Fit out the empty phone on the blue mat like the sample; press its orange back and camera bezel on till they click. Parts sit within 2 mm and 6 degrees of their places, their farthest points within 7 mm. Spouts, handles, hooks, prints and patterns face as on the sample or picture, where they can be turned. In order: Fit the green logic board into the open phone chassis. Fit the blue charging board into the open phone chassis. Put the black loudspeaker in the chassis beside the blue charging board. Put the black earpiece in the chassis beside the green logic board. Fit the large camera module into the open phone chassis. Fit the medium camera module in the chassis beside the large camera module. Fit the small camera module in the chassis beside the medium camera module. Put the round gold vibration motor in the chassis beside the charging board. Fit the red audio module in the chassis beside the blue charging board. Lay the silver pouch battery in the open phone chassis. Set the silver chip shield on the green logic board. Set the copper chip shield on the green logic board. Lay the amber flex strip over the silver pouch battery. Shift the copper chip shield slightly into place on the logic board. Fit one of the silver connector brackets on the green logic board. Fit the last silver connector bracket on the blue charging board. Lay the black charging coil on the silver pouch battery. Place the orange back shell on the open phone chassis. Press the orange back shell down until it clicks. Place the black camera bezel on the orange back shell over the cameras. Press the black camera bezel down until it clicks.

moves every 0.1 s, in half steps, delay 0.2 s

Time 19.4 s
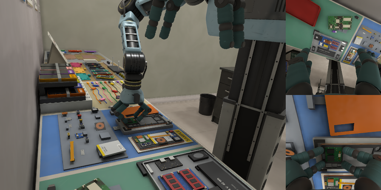C519 R494586421501600500591499541038t519473611i519527611m481526610r481473612e487486482 L516503331500600500431500572112t519566631i519434631m481434631r481566631e585466300

hold
hold
R503494499500498500500t500503498i500496499m500496499r500503498
R501488498500496500500
R498478496500488500500t500504499i500496499r500504499
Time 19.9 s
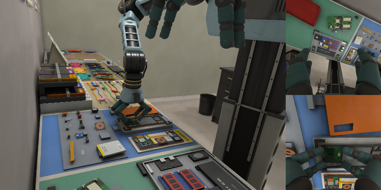C519 R494586421501600500591499541036t519474610i519526610m481526610r481474611e487486482 L517503331500600500431500572112t519566631i519434631m481434631r481566631e585465300

R492474493498480499500t500501500i500499500m500499500r500501500
R484472488497470498500t500502499i500496498m500496498r500503498
R475476484497464498500t500501500i500499500m500499500r500501500
R469482478497458498500t500502500i500497499m500497499r500503499
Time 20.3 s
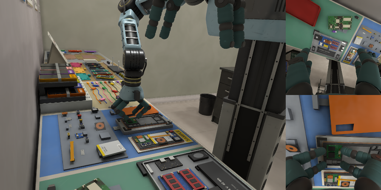C519 R493583420501600500588499548029t519477609i519522609m481522609r481477609e487484483 L517503331500600500431500572112t519566631i519434631m481434631r481566631e585465300

R464486475497456498500t500503499i500495498m500495498r500505498
R464492475497454498500t500500501i500501501m500501501r500501501
R464494475497454498500t500499501i500502501m500502501r500499501
R465496476498454496500
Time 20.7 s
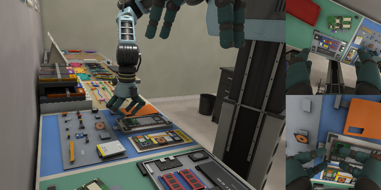C519 R488580417502600498576499565024t519480609i519519608m481519608r481480608e486483482 L517503331500600500431500572112t519566631i519434631m481434631r481566631e585465300

R465498476496454495500
R467498477496454495500
R467498477495454497500
R469498478498454496500
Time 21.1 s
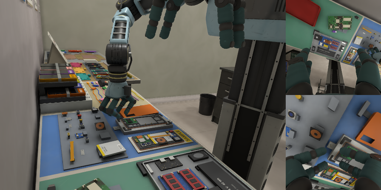C519 R481580412506600497554499584026t519479609i519521609m481521609r481479609e485485479 L517503331500600500431500572112t519566631i519434631m481434631r481566631e585465300

R467498477498452496500e486510472
R467498477498452496500
R467498477498452496500
R467498477499454497500
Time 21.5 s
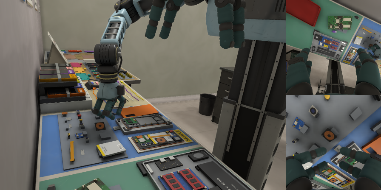C519 R476580409509600498533499595026t519479609i519521609m481521609r481479609e483487476 L517503331500600500431500572112t519566631i519434631m481434631r481566631e585465300

R468498475499454497500
R467498477499454497500
R466500474500454496500
R464502475500454496500
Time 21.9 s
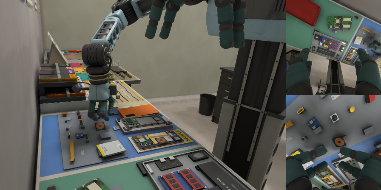C519 R470580404512599500502500600026t519479609i519521609m481521609r481479609e481490469 L517503331500600500431500572112t519566631i519434631m481434631r481566631e585465300

R464504475500454496500
R464510475500454496500
R467514477502456497500
R474522481501462498500
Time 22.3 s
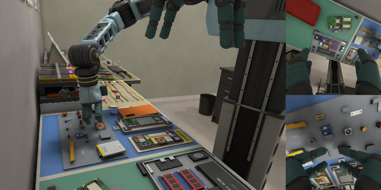C519 R464580401515599503479500598026t519479609i519521609m481521609r481479609e480492464 L517503331500600500431500572112t519566631i519434631m481434631r481566631e585465300

R483524486500470500500
R491524492500480500500
R498520496500488500500
R501512498
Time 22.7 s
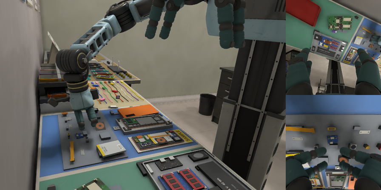C519 R459584397516598508456500590026t519479609i519521609m481521609r481479609e479496455 L516503330500600500431500572112t519566631i519434631m481434631r481566631e585465300

hold
hold
hold
hold
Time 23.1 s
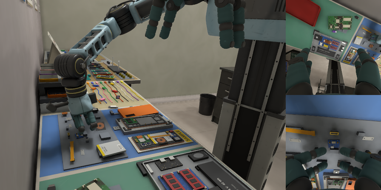C519 R459586397515598508453500588026t519479609i519521609m481521609r481479609e479497454 L517503331500600500431500572112t519566631i519434631m481434631r481566631e585465300

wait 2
R502504501
R500510500
R501516498
R501518498
R503516499
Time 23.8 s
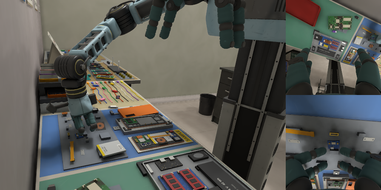C519 R458587397515598508453500588026t519479609i519521609m481521609r481479609e480497454 L517503331500600500431500572112t519566631i519434631m481434631r481566631e585465300

R502512501
hold
hold
hold
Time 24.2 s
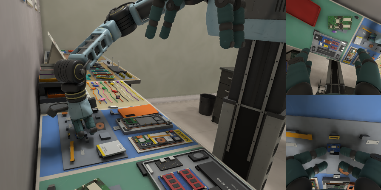C519 R458590397516598508453500588026t519479609i519521609m481521609r481479609e480499452 L517503331500600500431500572112t519566631i519434631m481434631r481566631e585465300

Rt500505500i500495500m500495500r500505500
hold
Rt500505500i500495500m500495500r500505500
Rt500501500i500499500m500499500r500501500
Rt500502498i500497498m500497498r500503498
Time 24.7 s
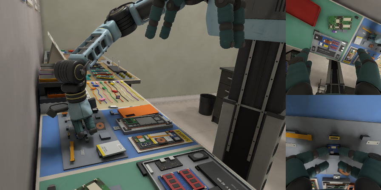C519 R458590397515598508453500588017t519483609i519517609m481516609r481483609e480499452 L517503331500600500431500572112t519566631i519434631m481434631r481566631e585465300

Rt500504497i500494496m500495497r500505497
hold
hold
R503496499
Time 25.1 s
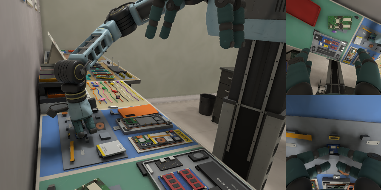C519 R458590397515598508453500588017t519484609i519517609m481513607r481487607e480499452 L517503331500600500431500572112t519566631i519434631m481434631r481566631e585465300

R503490499
R504480500
R510464503
R516452509500502500500
R531450515
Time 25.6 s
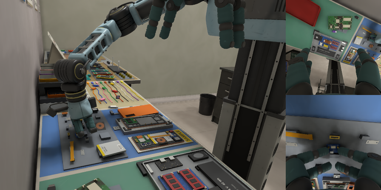C519 R458589396515598508453500588017t519484609i519517609m481511606r481489606e480498453 L517503331500600500431500572112t519566631i519434631m481434631r481566631e585465300

R548456525500502500500
R566470533500502500500
R582482542
R598490551501504498500
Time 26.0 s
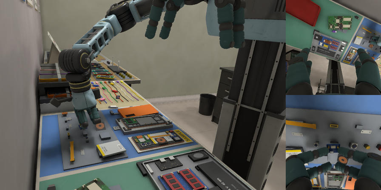C519 R463581399515599508453500588017t519484609i519517609m481511606r481489606e479493461 L517503331500600500431500572112t519566631i519434631m481434631r481566631e585465300

R611496556501504498500
R620498561501504498500
R621500562501504498500
R623500563501504498500
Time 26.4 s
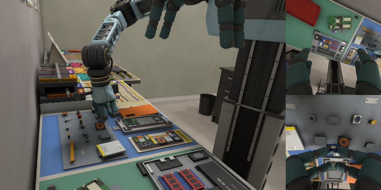C519 R479579408515599507455500589017t519484609i519517609m481511606r481489606e482489472 L517503331500600500431500572112t519566631i519434631m481434631r481566631e585465300

R623500563501504498500
R621500562501504498500
R621500562501504498500
R616500559
